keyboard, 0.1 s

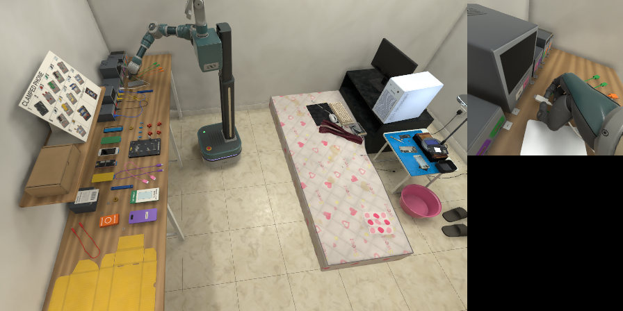R -869 1276 1773, -41 91 1, -13 -7 99, 2, tips 20 34 106, 18 57 109, 6 46 63, -10 43 55, -22 42 51. Base. Camera 1305, -1 80 60, 100 1 0

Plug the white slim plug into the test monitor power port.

> x2 little 0 -1 1
